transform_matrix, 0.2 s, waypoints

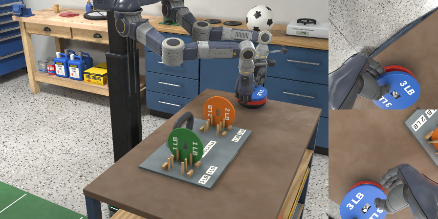R 623 -68 89, -9 76 -64, 8 -64 -77, 35, tips 15 22 124, 21 72 125, 4 72 125, -12 72 121, -27 74 109. L 613 63 76, -1 -81 -59, 3 -59 81, 12, tips 15 -33 124, 21 -60 125, 4 -59 126, -12 -61 122, -28 -56 109. Base. Camera 1057 -1612 729, -45 79 -41, 87 49 -2
right matrix: 0.993 0.079 -0.091 0.623 0.120 -0.636 0.762 -0.068 0.002 -0.768 -0.641 0.089; gripper: 0.035; thumb: 0.015 0.022 0.124; index: 0.021 0.072 0.125; middle: 0.004 0.072 0.125; ring: -0.012 0.072 0.121; little: -0.027 0.074 0.109
left matrix: 1.000 0.031 -0.007 0.613 0.012 -0.592 -0.806 0.063 -0.029 0.806 -0.592 0.076; gripper: 0.012; thumb: 0.015 -0.033 0.124; index: 0.021 -0.060 0.125; middle: 0.004 -0.059 0.126; ring: -0.012 -0.061 0.122; little: -0.028 -0.056 0.109
base: 0.000 0.000 0.000

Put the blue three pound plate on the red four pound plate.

right matrix: 0.995 0.083 -0.052 0.614 0.096 -0.716 0.692 -0.132 0.020 -0.693 -0.720 0.148; gripper: 0.023; thumb: 0.015 0.026 0.123; index: 0.021 0.068 0.126; middle: 0.004 0.069 0.125; ring: -0.012 0.069 0.121; little: -0.027 0.071 0.109
left matrix: 0.999 0.032 -0.009 0.612 0.012 -0.595 -0.804 0.075 -0.031 0.803 -0.595 0.086; gripper: 0.020; thumb: 0.015 -0.028 0.124; index: 0.021 -0.065 0.125; middle: 0.004 -0.064 0.126; ring: -0.013 -0.066 0.121; little: -0.028 -0.061 0.109
